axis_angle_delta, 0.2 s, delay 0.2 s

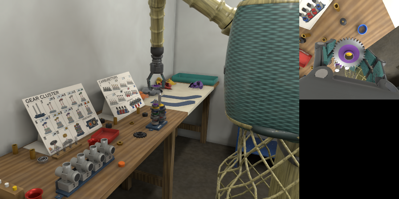R 597 -478 242, 0 0 -100, -93 -36 0, 81. Base. Camera 247 1049 601, 24 -93 -28, -97 -25 2

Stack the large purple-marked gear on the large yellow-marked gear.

position: -0.7 1.5 0.0; rotation: 0.12 0.13 -0.98 3.2; gripper: 7.2
base: 0.0 0.0 0.0
